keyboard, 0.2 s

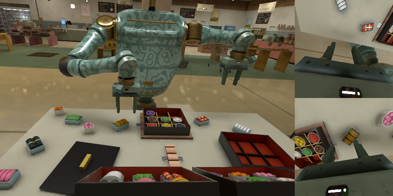R -70 348 612, 1 100 0, -100 1 -6, 59. L 430 238 758, 0 100 0, -100 0 -6, 52. Base. Camera 447, 3 42 91, 100 -7 0

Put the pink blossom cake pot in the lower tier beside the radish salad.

R> a46 f1 s12
